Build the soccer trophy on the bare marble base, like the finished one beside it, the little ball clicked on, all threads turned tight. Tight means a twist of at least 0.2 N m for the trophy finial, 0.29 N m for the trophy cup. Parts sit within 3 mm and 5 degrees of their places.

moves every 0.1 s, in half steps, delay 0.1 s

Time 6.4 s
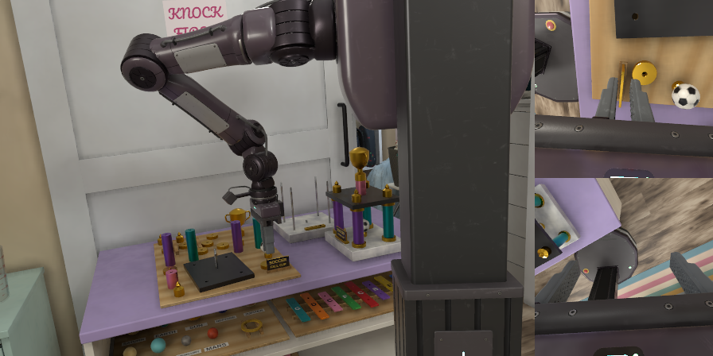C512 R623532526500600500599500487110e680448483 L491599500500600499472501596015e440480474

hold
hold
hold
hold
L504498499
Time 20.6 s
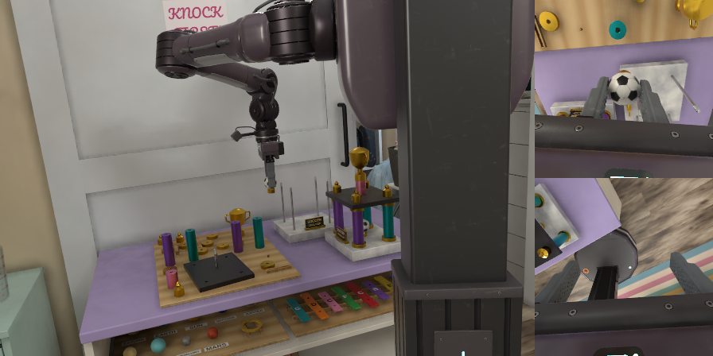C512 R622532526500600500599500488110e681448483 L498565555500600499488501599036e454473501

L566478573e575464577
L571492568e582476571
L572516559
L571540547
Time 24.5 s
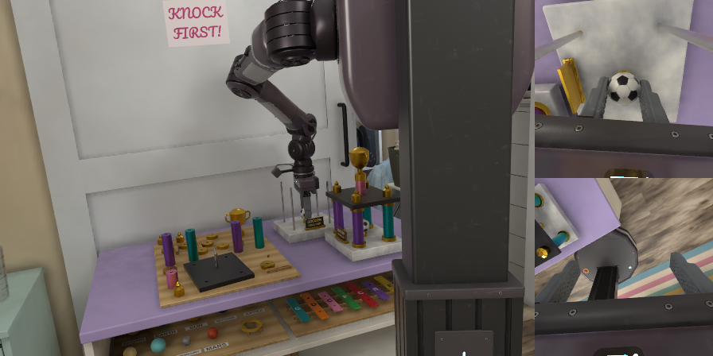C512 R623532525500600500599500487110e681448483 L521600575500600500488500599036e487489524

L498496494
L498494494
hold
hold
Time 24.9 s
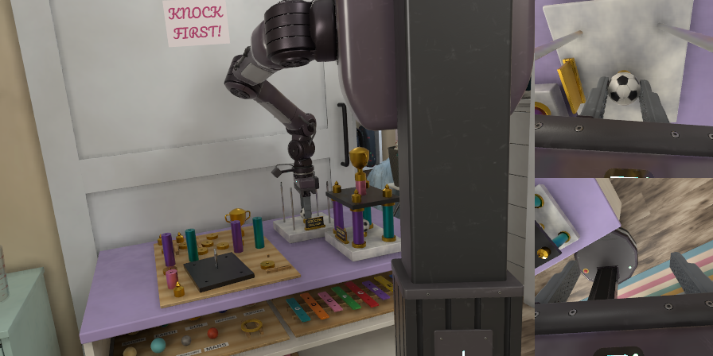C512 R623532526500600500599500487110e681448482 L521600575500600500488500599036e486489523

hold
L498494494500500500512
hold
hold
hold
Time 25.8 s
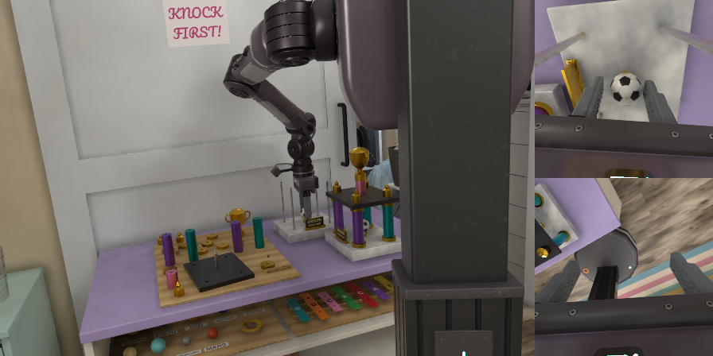C512 R623532525500600500599500487110e681448483 L521600574500600500488500599048e486488523

L499438498500500500497
L501414496
L499400496e480448495
L495396497e483446498
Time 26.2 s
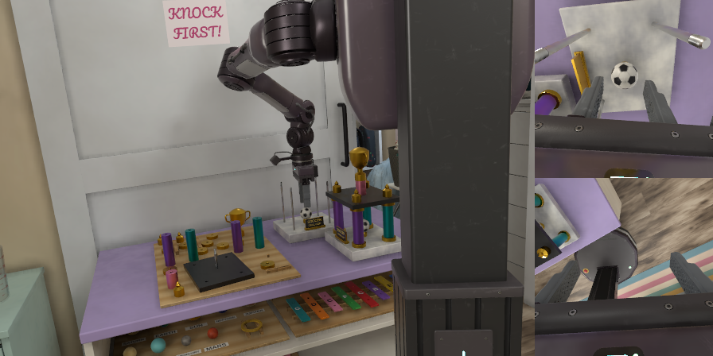C512 R623532526500600500599500487110e681448482 L521585575500600500488500599045e480479522

L486402495499500502500e484452494
L455430487500500506500e473464485
L422460482500500508500
L400494476498498509500
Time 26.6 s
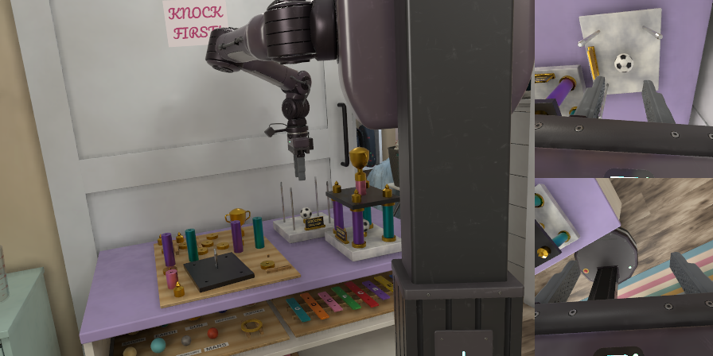C512 R623532526500600500599500487110e681447483 L514567573497600500488499599045e472470518

L396514475496498509500
L398524476497500511500
L399526478499500513500
L400524478499500513500
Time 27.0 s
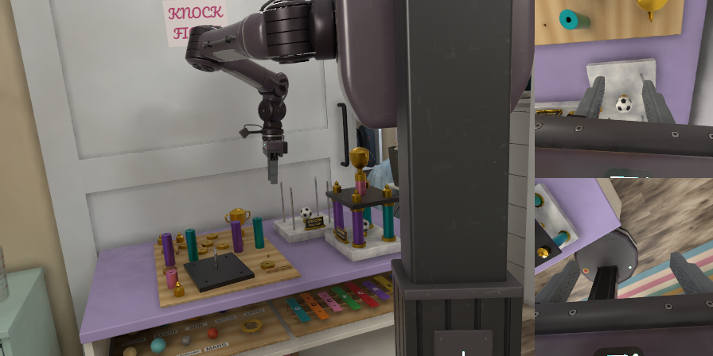C512 R622532526500600500599500487110e681447483 L491570568489599498487500599045e463472511

L400524476499498513500e477504477
L400524476499498513500e480502481
L398522476499500513500e480506481
L400522476497500513500e485508483
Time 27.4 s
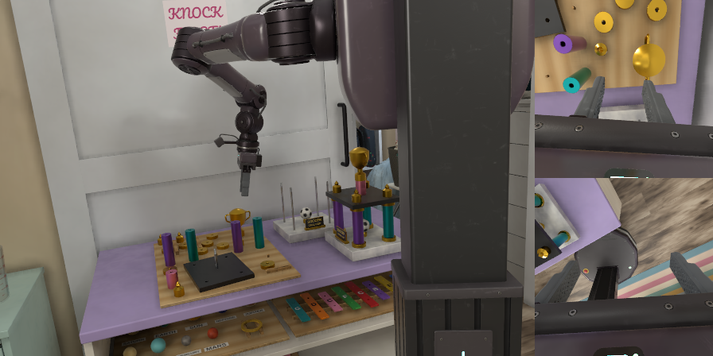C512 R623532526500600500599500487110e681447483 L469576564480598497486500599045e457473505

L400524476497498513500e489510489
Re497500503 L400522478499498513500e487518483
L400522478499500513500e487524483
L402522475499500513500
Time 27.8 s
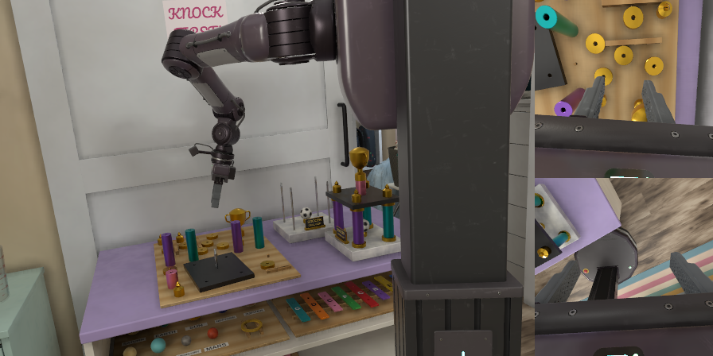C512 R623532526500600500599500487110e681447483 L446582559471596495485500599045e453476500

L402522475499498513500
L402524477499498511500
L407530478499500511500
L422544480500500508500
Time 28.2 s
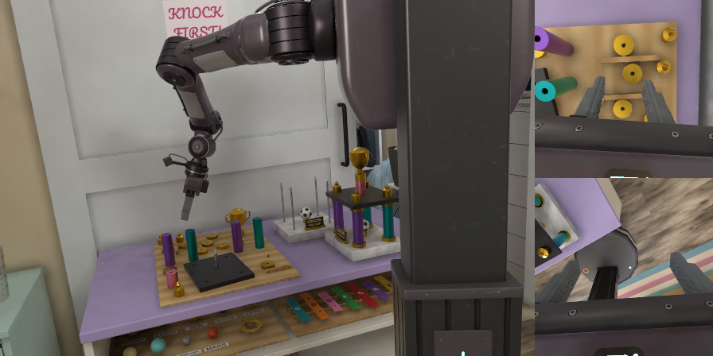C512 R622532526500600500599500487110e681448483 L423588554463593494484501599045e452480498

L439558483500500508500
L466558491
L491548496
L501526498501500502500
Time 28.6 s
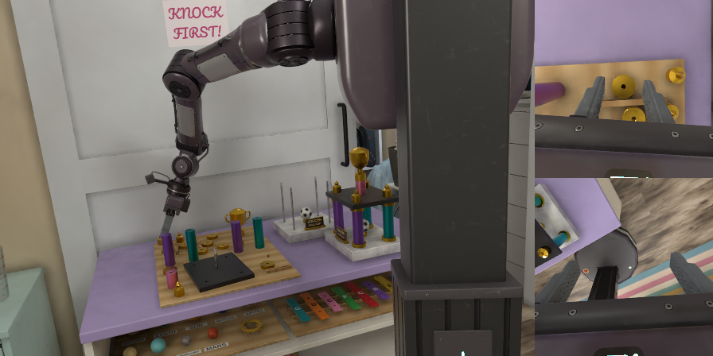C512 R622532526500600500599500487110e681448482 L411600551459591493485500599045e456488502

hold
hold
L501496498
L501498498
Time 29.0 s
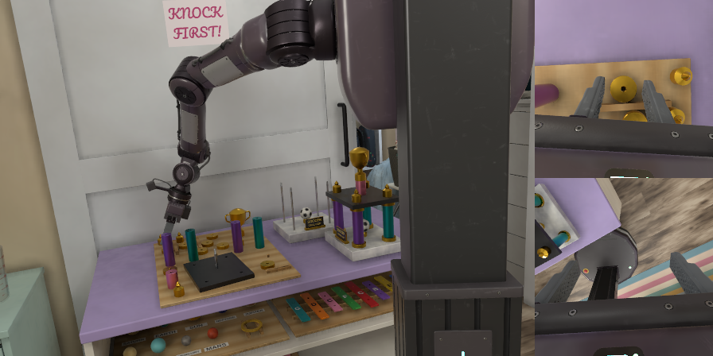C512 R623532525500600500599500487110e681448482 L412603551458591493485500599045e457489502

L504508499
L504520499
L504524499
L501522498
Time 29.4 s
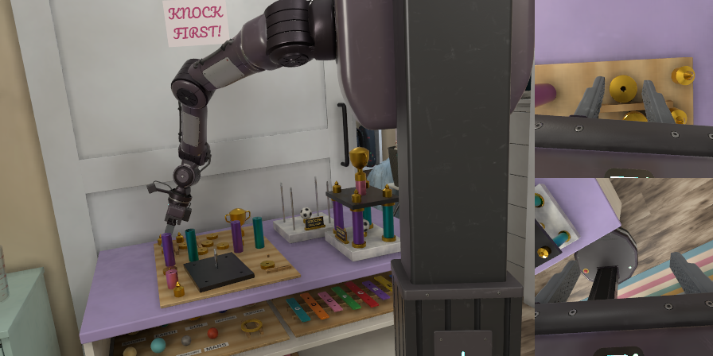C512 R623532526500600500599500487110e681448483 L412606552458591493484500599045e459493504

L502516499
L503510497
hold
L501498496
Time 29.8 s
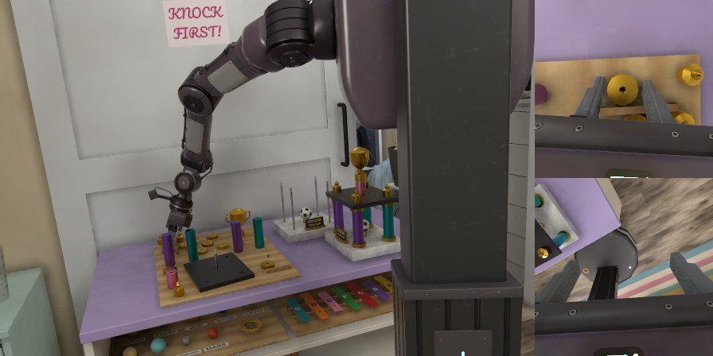C512 R623532526500600500599500487110e681448483 L412610552458591493485500599045e461496505

L501496498502500499484
hold
hold
L501498498
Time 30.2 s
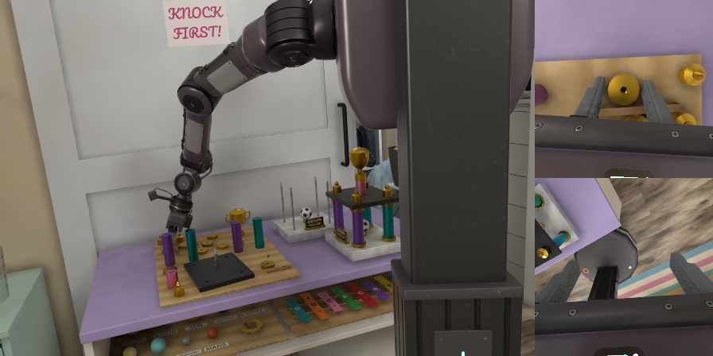C512 R623532526500600500599500487110e681448483 L412610552459591494485500599039e461495504

hold
hold
L501498498500500500492
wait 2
L503468497
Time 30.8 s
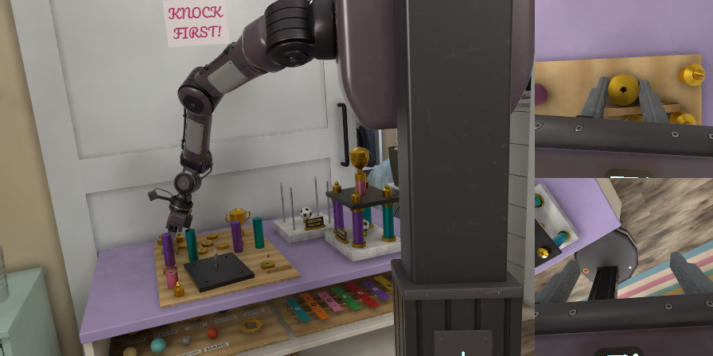C512 R623532526500600500599500487110e681448483 L412610552459591494484500599037e461496505

L510438497
L533424499
L562426499498498501500
L582440502
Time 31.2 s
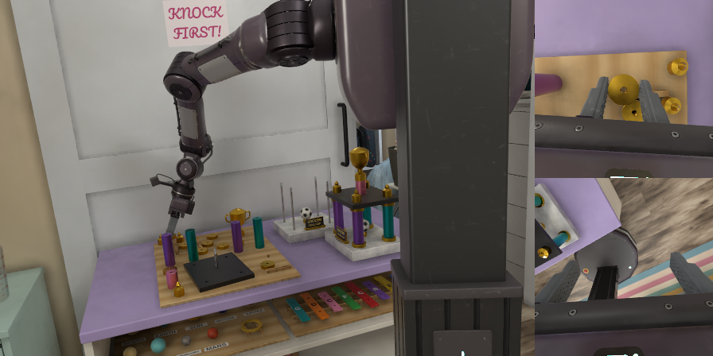C512 R622532525500600500599500488110e681448482 L419595552459591494484500599037e453484499

L593456506500496500500
L599464506
L599466506498498501500
L599466506498498501500e523488529
